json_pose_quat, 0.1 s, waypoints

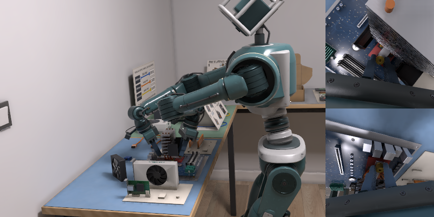R 484 -49 49, -35 -18 -92, 47 -88 0, 18. L 381 -51 48, 35 17 -92, 44 -90 0, 20. Base. Camera -23 1584 638, 27 -94 -22, -96 -26 -8
{"right": {"position": [0.484, -0.049, 0.049], "rotation": [0.046, 0.951, 0.237, -0.195], "gripper": 0.018}, "left": {"position": [0.381, -0.051, 0.048], "rotation": [0.044, -0.955, -0.221, -0.191], "gripper": 0.020}, "base": [0.000, 0.000, 0.000]}

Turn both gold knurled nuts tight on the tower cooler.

{"right": {"rotation": [0.047, 0.950, 0.238, -0.195], "gripper": 0.012}, "left": {"position": [0.380, -0.048, 0.048], "rotation": [-0.028, -0.971, 0.135, -0.195], "gripper": 0.015}}
